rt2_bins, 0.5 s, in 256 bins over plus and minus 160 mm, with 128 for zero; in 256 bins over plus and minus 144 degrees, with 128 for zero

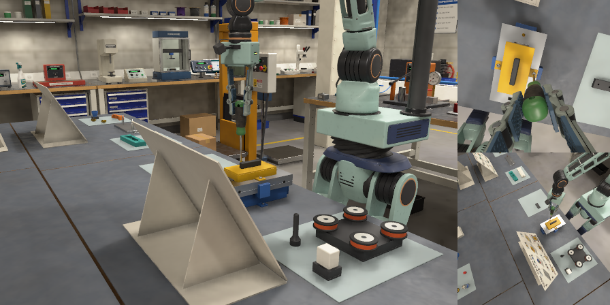R 416 -96 264, 0 0 -100, 47 -88 0, 31. Base. Camera 1079 878 442, -52 -81 -26, -84 54 0

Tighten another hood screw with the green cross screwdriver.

0 128 126 126 128 128 93 255 128 128 128
